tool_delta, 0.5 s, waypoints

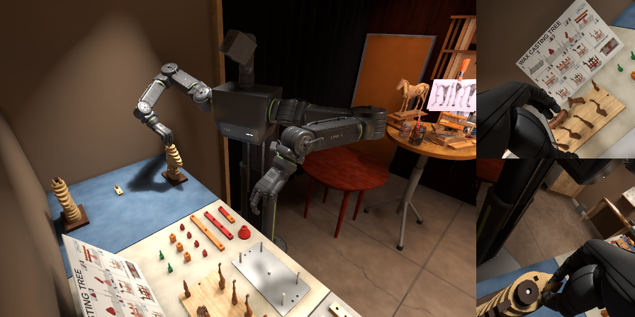R -362 561 1108, 4 100 1, 94 -4 -34, 2, tips 12 29 104, 13 50 105, 6 38 53, -8 36 47, -18 35 43. L 67 466 532, 0 100 0, 80 0 61, 53, tips 12 -7 105, 20 -72 105, 5 -72 105, -8 -33 55, -18 -33 50. Base. Camera 789, -1 51 86, 100 2 0

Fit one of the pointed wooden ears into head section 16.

R500499507500500500498t501512496i502489496m500500500r500500500l500500500 L500500500500500500499t500500500i500500500m500500500r500500500l500500499 B500500500
